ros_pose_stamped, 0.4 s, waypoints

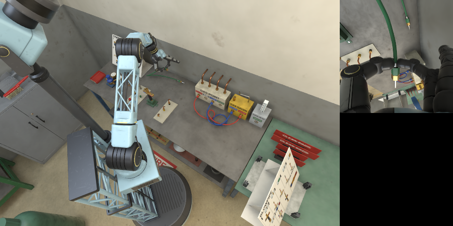R 457 717 257, 27 -18 -95, 95 21 23, 3, tips 0 -15 156, 30 101 174, 0 10 160, -30 108 170. Base. Camera 278 -404 1344, 6 55 -84, 94 -32 -15
pose: {position: {x: 0.4573, y: 0.7167, z: 0.2573}, orientation: {x: 0.628, y: 0.761, z: 0.016, w: 0.163}}
gripper: {position: 0.0026}
thumb: {thumb_x: 0.0000, thumb_y: -0.0155, thumb_z: 0.1563}
index: {index_x: 0.0303, index_y: 0.1008, index_z: 0.1741}
middle: {middle_x: 0.0000, middle_y: 0.0105, middle_z: 0.1598}
ring: {ring_x: -0.0303, ring_y: 0.1080, ring_z: 0.1703}
base: {forward: 0.0000, left: 0.0000, turn_left: 0.000}

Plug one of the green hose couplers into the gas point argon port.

pose: {position: {x: 0.4783, y: 0.6915, z: 0.3554}, orientation: {x: 0.627, y: 0.751, z: -0.018, w: 0.204}}
gripper: {position: 0.0000}
thumb: {thumb_x: 0.0000, thumb_y: 0.0039, thumb_z: 0.1438}
index: {index_x: 0.0303, index_y: 0.1013, index_z: 0.1736}
middle: {middle_x: 0.0000, middle_y: -0.0216, middle_z: 0.1359}
ring: {ring_x: -0.0303, ring_y: 0.1075, ring_z: 0.1709}
